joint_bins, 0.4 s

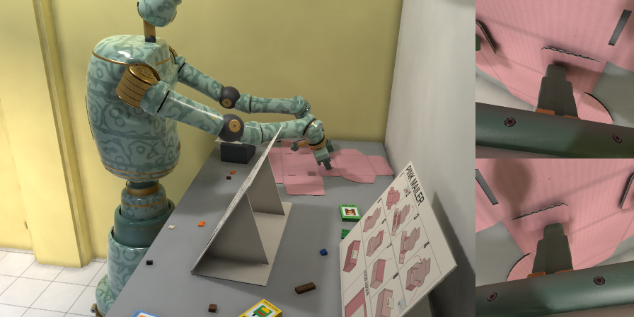R joints 67 -3 -34 35 55 -68 39, 711 -50 824, 42 32 -85, -4 94 34, 0. L joints 63 -2 -17 38 54 -69 15, 716 77 825, 44 -42 -79, 26 90 -34, 0. Torso joints 299. Base. Camera 370 -1537 1495, 0 92 -39, 100 -1 -1

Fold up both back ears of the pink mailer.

135 151 97 156 169 110 139 1 120 135 131 164 131 99 152 1 128 128 128 128
